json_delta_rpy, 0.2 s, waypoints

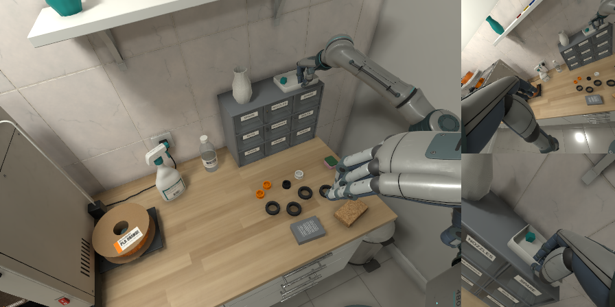R 648 -560 324, 13 -11 -99, 81 -56 17, 0, tips 15 41 121, 20 55 121, 4 55 122, -13 53 119, -27 53 107. L 360 67 596, 0 0 -100, -97 24 0, 93, tips 15 10 122, 21 -103 119, 4 -105 123, -13 -106 119, -28 -102 98. Camera 422 270 861, 41 -55 -73, -86 -49 -12

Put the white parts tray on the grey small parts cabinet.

{"right": {"position": {"x": 0.2, "y": -0.3, "z": -0.3}, "thumb": {"thumb_x": 0.0, "thumb_y": 2.0, "thumb_z": -1.0}, "index": {"index_x": 0.0, "index_y": -2.0, "index_z": -1.0}, "middle": {"middle_x": 0.0, "middle_y": -1.0, "middle_z": 0.0}, "ring": {"ring_x": 0.3, "ring_y": -1.2, "ring_z": -0.6}, "little": {"little_x": 0.0, "little_y": 0.4, "little_z": 0.3}}, "left": {"position": {"x": 0.2, "y": -0.3, "z": 0.0}}}
